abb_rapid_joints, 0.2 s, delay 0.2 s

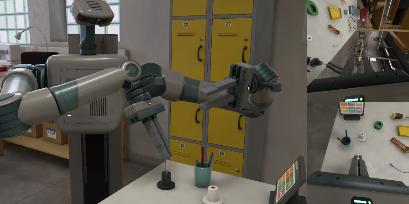R joints 84 -9 -76 110 -118 91 61, 440 272 98, 30 42 -86, 81 -59 -1, 5. L joints -27 73 50 123 -45 48 60, 485 370 267, 57 -81 -16, 26 -1 97, 30. Torso joints 548. Camera 1311 191 427, -98 5 -20, 5 100 1
T_ROB_R: MoveAbsJ [84.1,-9.3,-76.1,109.9,-118.0,90.9,60.6], vmax, fine, tool0;
T_ROB_R: g_MoveTo 4.5;
T_ROB_L: MoveAbsJ [-27.1,72.9,49.8,122.8,-44.9,47.9,60.3], vmax, fine, tool0;
T_ROB_L: g_MoveTo 29.7;
Set_torso [548.4];

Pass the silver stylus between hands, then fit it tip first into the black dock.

T_ROB_R: MoveAbsJ [85.3,-9.1,-74.7,110.5,-116.5,91.9,61.0], vmax, fine, tool0;
T_ROB_R: g_MoveTo 39.5;
T_ROB_L: MoveAbsJ [-27.1,72.9,49.9,122.9,-44.9,47.9,60.4], vmax, fine, tool0;
